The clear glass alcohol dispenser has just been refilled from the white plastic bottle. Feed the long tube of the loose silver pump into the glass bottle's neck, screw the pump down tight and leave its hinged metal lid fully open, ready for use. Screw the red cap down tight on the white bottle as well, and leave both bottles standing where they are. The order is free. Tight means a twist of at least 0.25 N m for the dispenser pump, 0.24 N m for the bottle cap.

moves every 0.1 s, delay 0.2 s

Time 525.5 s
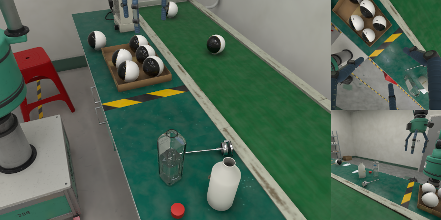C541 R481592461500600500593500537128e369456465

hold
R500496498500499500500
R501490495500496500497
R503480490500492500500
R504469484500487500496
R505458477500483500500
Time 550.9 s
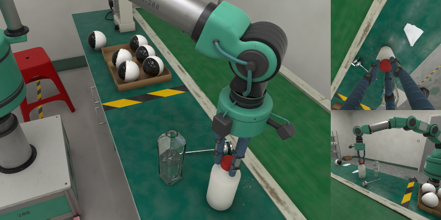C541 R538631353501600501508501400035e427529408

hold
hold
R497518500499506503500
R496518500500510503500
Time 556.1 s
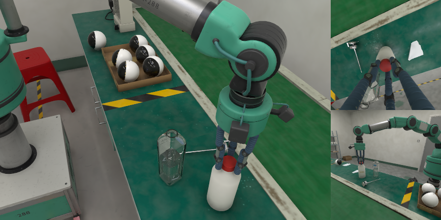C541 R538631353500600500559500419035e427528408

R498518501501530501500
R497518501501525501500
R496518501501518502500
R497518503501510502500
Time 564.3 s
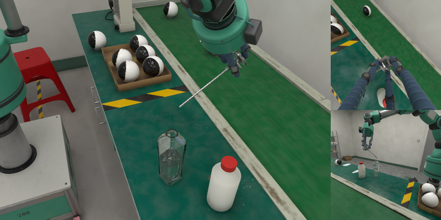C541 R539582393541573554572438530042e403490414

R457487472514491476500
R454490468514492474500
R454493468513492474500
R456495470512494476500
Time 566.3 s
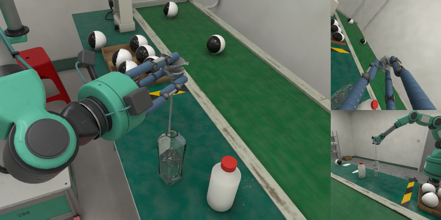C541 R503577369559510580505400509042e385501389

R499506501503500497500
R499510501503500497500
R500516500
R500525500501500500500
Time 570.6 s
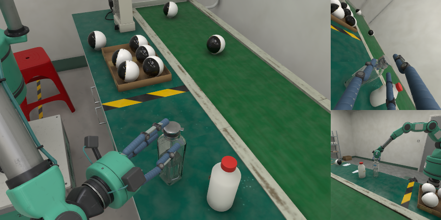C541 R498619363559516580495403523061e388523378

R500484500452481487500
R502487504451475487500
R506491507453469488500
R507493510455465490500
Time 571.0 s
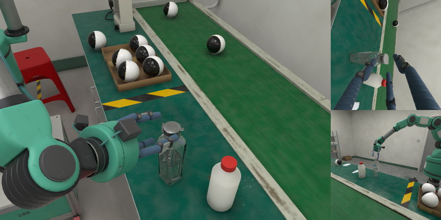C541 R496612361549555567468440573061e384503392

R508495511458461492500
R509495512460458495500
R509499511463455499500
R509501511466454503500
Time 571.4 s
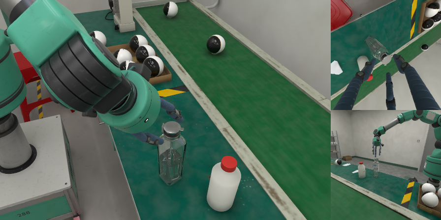C541 R499609365530585543422496563061e387492408

R508503511472457506500
R507504509477462508500
R505504506484472508500
R503502505490483506500
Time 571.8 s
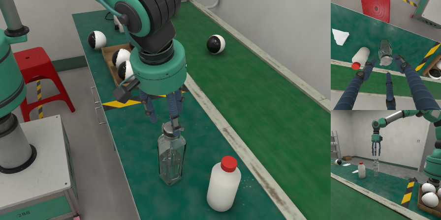C541 R503610369508599512400508500061e394491420

R501502502495492503500
hold
hold
hold
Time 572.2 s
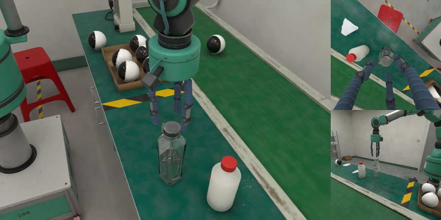C541 R504611371500600500403500477061e397491424

hold
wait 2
R499501501
hold
R500500500
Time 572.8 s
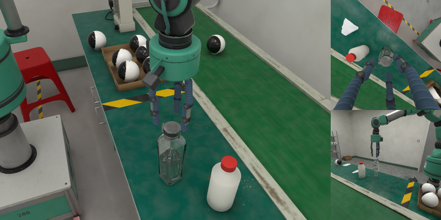C541 R504611371500600500403500477061e397491424

hold
hold
R500503500
R500508500500500500495
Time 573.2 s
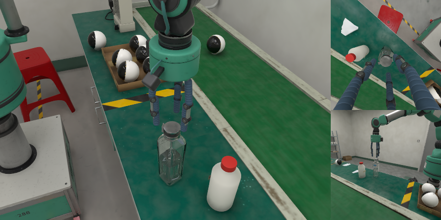C541 R504611371500600500403500477061e397491424

R500514500
R500517500500500500493
R500515500
R500510501
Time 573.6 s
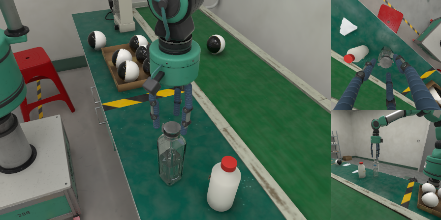C541 R504616371500600500403500477061e399494423

R500504501
R500501500
hold
R500500500500500500460
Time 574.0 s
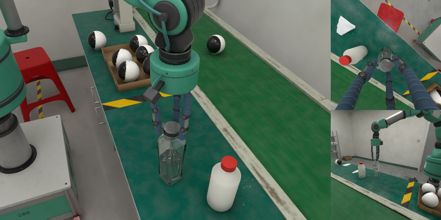C541 R504620371500600500403500477054e399495423

R500500500500500500460
R500500500500500500460
R500499500
R500499500500500500460
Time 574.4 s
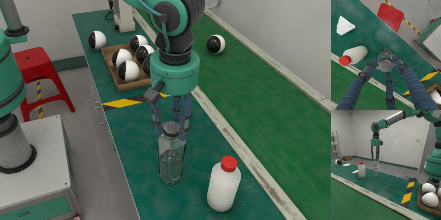C541 R504620371500600500403500477041e399495423

Re500495500
hold
hold
hold
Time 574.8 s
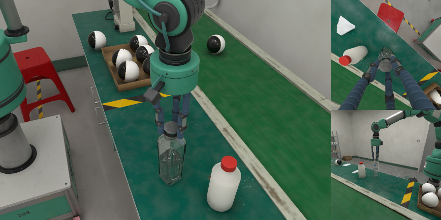C541 R504620371500600500403500477040e399494423

hold
hold
hold
hold
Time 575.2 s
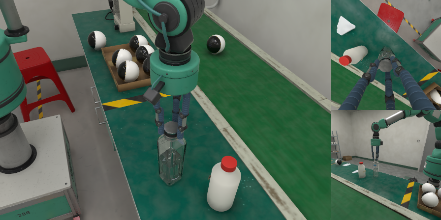C541 R504620371500600500403500477040e399494423

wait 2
R500499500500509500500
R500500500500520500500
R499501500500534500500
R499502500500545500500
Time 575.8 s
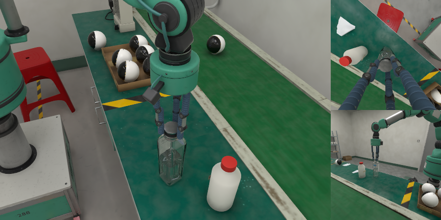C541 R504620371500600500401500486040e399494423

R499503500500551501500
R500503501500552501500
R499503501500552500500
R499503500500552500500
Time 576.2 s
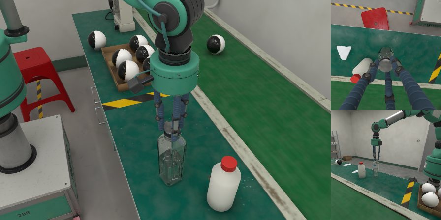C541 R504620371500600500414500552040e400494423

R499503500500552500500
R500503500500551501500
R499503501500551501500
R499503501500552501500
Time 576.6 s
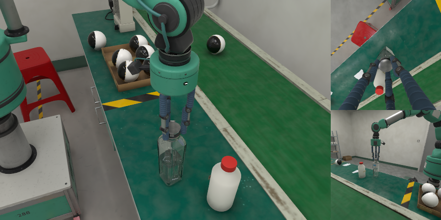C541 R504620371500600500475500597040e400494422

R499503501500552500500
R500503500500552500500
R500503500500552500500
R500503500500552500500
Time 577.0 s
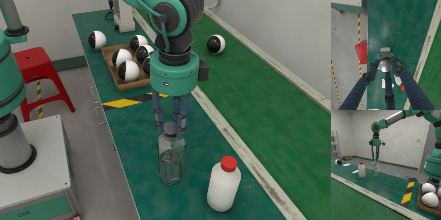C541 R504620371500600500550500587040e400493422

R500502501500552500500
R500502501500552500500
R500502500500552500500
R499502500500552500500
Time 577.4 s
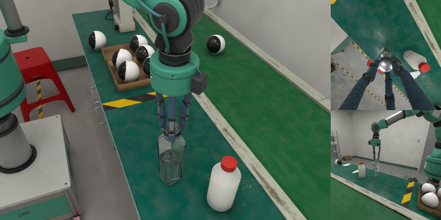C541 R504620371500600500597500526040e400493422

R499502500500551501500
R500502500500551501500
R500502499500552500500
R499502500500552500500
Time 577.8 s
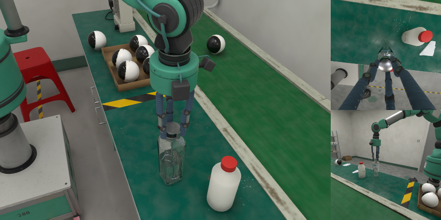C541 R504620371500600500587500451040e400493422

R500502500500552500500
R500502500500552501500
R500502500500550501500
R499502500500540501500
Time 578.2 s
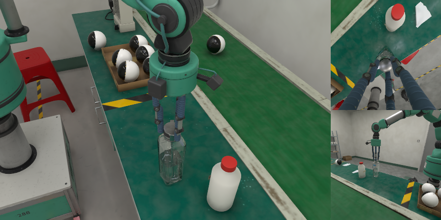C541 R504620371500600500527500404040e400493422

R499502500500526501524
R499501500500513500500
Re499506500
hold
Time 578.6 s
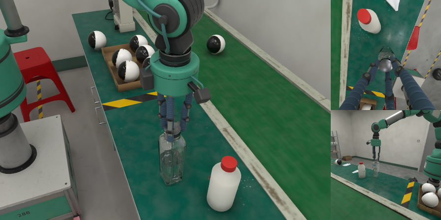C541 R504620371500600500477500403040e400492422

hold
hold
R500500500500498500500
R500499500500489500500
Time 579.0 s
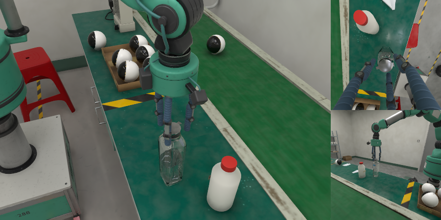C541 R504621371500600500475500403064e400493422

R500499500500477500500
R500499500500463500500
R500499500500454500500
R500499500500450500500
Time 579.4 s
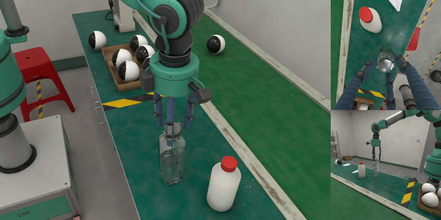C541 R504621371500600500499500400064e400493422

R500499500500449500500
R500500500500449500500
R500499500500450500500
R500498500500450500500
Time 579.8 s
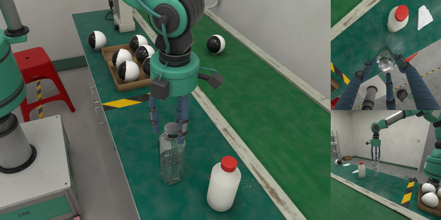C541 R504621371500600500568500427064e400493422

R500499500500449500500
R499500500501452500500
R499499500501461500500
R500499500500473500460
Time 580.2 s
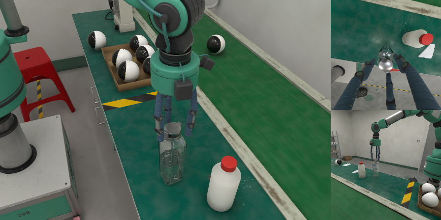C541 R504620371500600500600500494064e400493422

R500499500500486500460
R500500500500496500460
R500500500500500500460
R500499501500501500460
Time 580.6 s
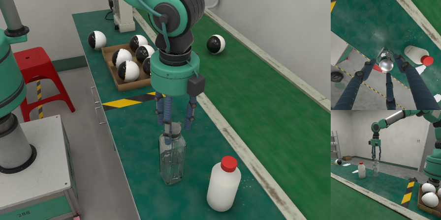C541 R504620371500600500596500527054e400493422

R500499500500501500490
R500499500500500500490
R500499500500500500490
hold
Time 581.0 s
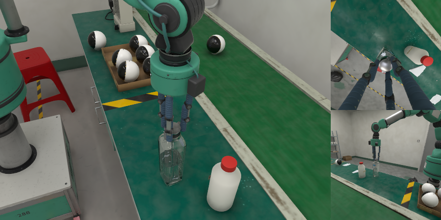C541 R504620371500600500596500527040e400492422

Re496505502
hold
hold
hold
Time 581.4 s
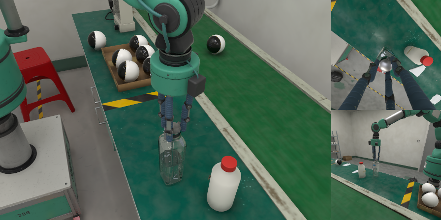C541 R504620371500600500596500527040e400493422

R499502500500505500500
R499505500500510500500
R498510501500517501500
R498515501500522501500
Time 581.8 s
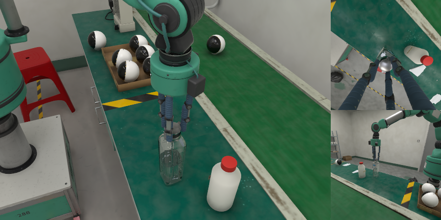C541 R504620371500600500598500522040e400493422

R497518501500526501500
R497519501500528501500
R497519501500530502500
R497519501500531502500
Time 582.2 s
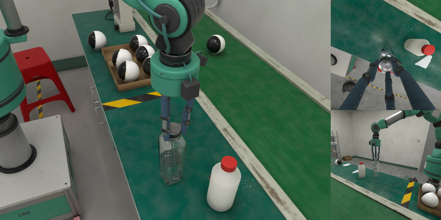C541 R504621371500600500599500488040e401494422

R496519501500532502500
R496519501500532501500
R497519501500531502500
R497519501500530502500
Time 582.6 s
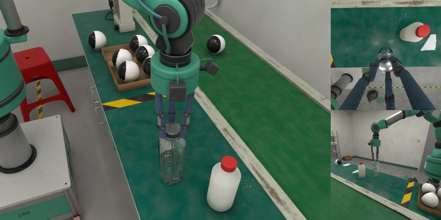C541 R504621371500600500584500445040e400493422

R496519501500525502500
R496519501500519502500
R497519501501511502500
hold
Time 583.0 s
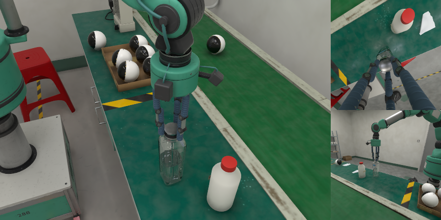C541 R504621371500600500557500418040e401493422

Re501512499
hold
hold
R498510500500500501500
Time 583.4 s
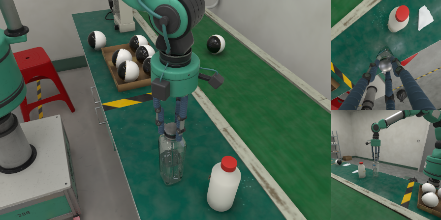C541 R504621371500600500553500415040e401494422

R499502500500499500530
R499500499
hold
hold
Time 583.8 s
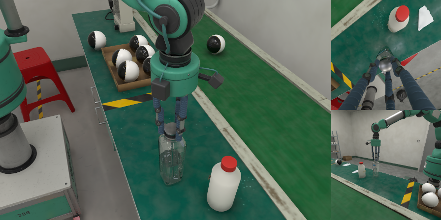C541 R504621371500600500554500416040e400494422

hold
hold
hold
hold
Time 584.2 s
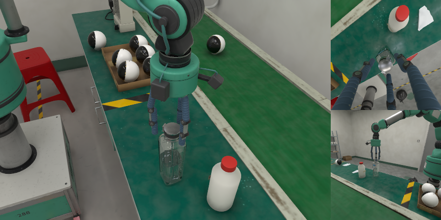C541 R504621371500600500554500416070e400494422

R500498500500491501500
R500497500502483502500
R501495500506479507500
R502494499509478513500
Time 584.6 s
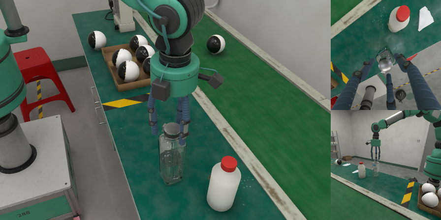C541 R504620371499600500561501421070e401494422

R502496499511480515500
R501496500511485514500
R500495499511489513500
R498494501510493513500
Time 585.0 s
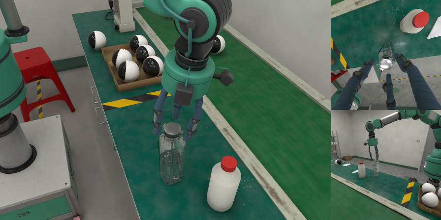C541 R505618371480597511580523444070e413507416

R496492502509496512500
R496489502506498508500
R497489501502500505500
R496486502
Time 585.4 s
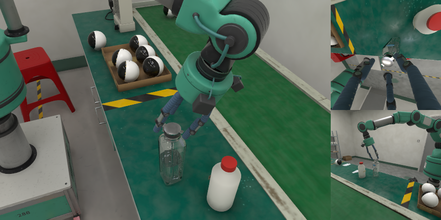C541 R504615371463590521579543456070e421519411

R494486504
R490484505
R487484507501500500500
R486486508
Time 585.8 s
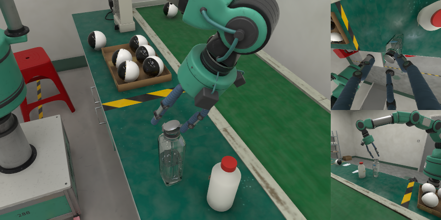C541 R502609372460589522578545456070e419515412

R484488509
R482492511
R483496510
R486500508
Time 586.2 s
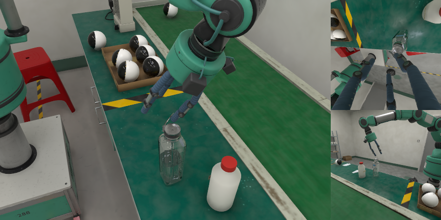C541 R495604376461589523578545456070e413505415

R490502505
R493502503
R496500502
hold
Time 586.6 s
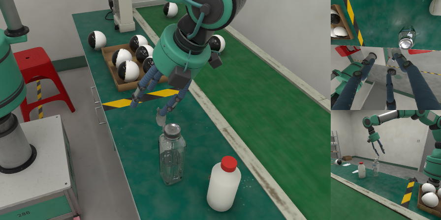C541 R490604379461589523578545456070e410500417

hold
R500500500
hold
hold
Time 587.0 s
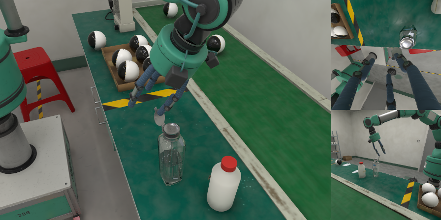C541 R489604379460589523578546457070e409500417

hold
hold
R500501500
hold
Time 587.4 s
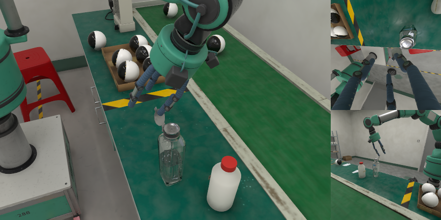C541 R489604379460589523578546457070e409500417

hold
hold
R501498499
R504494498500500500511
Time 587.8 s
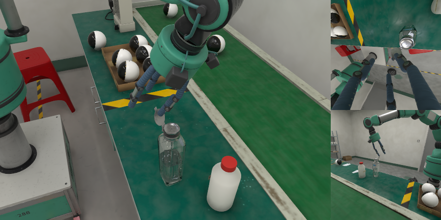C541 R489605379460589523578546457070e410500417

R506484496
R506473496500500500532
R505461497
R502456499500500500524
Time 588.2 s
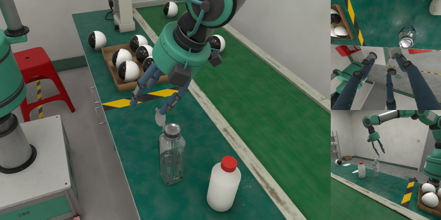C541 R491600378460589523578546457076e410500417

R500463500
R500475500
R500489500
hold
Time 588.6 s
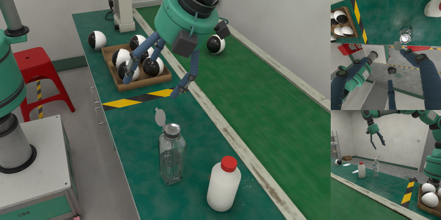C541 R492584377461589522578545456110e408495417

hold
hold
hold
hold
